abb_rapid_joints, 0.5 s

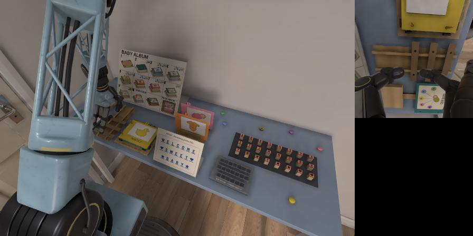R joints -3 42 34 115 -41 35 -109, 565 299 856, 0 0 -100, -100 10 0, 33, tips 0 -34 158, 30 125 157, 0 23 160, -30 125 157. Torso joints 506. Base. Camera 51 -281 1540, 63 26 -73, 34 -94 -4
MoveAbsJ [-3.5,42.2,34.1,115.4,-41.2,35.1,-108.6], vmax, fine, tool0;
g_MoveTo 33.5;
Set_thumb [0.0,-34.0,157.8];
Set_index [30.3,124.9,156.7];
Set_middle [0.0,22.8,160.1];
Set_ring [-30.3,124.8,156.9];
Set_torso [505.8];
Set_base [0.0,0.0,0.0];

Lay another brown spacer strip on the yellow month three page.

MoveAbsJ [-2.8,43.9,34.5,114.7,-40.8,35.3,-109.7], vmax, fine, tool0;
g_MoveTo 24.2;
Set_thumb [0.0,-26.7,157.5];
Set_index [30.3,123.0,158.7];
Set_middle [0.0,19.0,159.0];
Set_ring [-30.3,122.8,157.9];
Set_base [-0.2,0.0,0.0];
